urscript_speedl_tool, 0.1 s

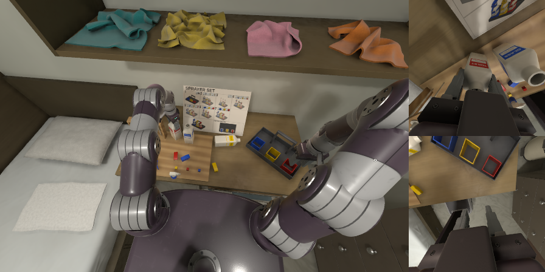R 400 621 271, -1 100 0, 99 1 -11, 40. L -188 767 587, 0 100 0, 66 -1 -75, 55. Base. Camera 903, 0 84 55, 100 0 0

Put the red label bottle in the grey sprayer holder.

speedl(in_tool([0.000, 0.000, 0.000, 0.00, 0.00, 0.00]), a=5) # right
rq_move(147) # right
speedl(in_tool([-0.036, 0.036, -0.081, 0.00, 0.00, 0.00]), a=5) # left
rq_move(133) # left
set_base([0.000, 0.000, 0.00])
